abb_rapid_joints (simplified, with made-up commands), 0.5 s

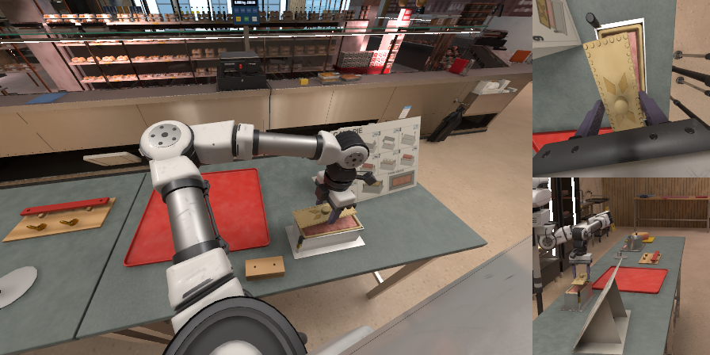R joints -11 108 85 122 72 84 -16, 479 -319 993, 0 0 -100, -99 10 0, 61. Torso joints 642. Base. Camera 247 -31 1439, 67 -27 -69, -37 -93 0
MoveAbsJ [-10.7,108.3,84.7,122.4,71.8,84.4,-16.0], v10, fine, tool0;
g_MoveTo 60.7;
Set_torso [642.5];
Set_base [0.0,0.0,0.0];

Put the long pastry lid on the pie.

MoveAbsJ [-7.0,106.9,87.1,122.8,74.4,82.7,-14.7], v80, fine, tool0;
g_MoveTo 59.4;
Set_base [-0.1,-0.1,0.0];
